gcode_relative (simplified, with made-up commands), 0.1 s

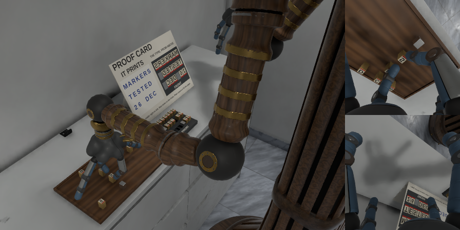R 568 -349 1122, 0 0 -100, 0 100 0, 195, tips 0 -110 179, 109 0 179, 0 109 179, -109 0 179. L 420 465 951, 0 0 -100, -98 -21 0, 26, tips 0 23 179, 146 0 158, 0 -23 179, -145 0 157. Camera -300 833 1826, 58 -53 -62, -67 -74 1

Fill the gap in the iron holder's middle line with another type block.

T2 G91 G1 X-0.1 Y0.1 Z-3.4 A0.0 B0.0 C0.0 S25.3
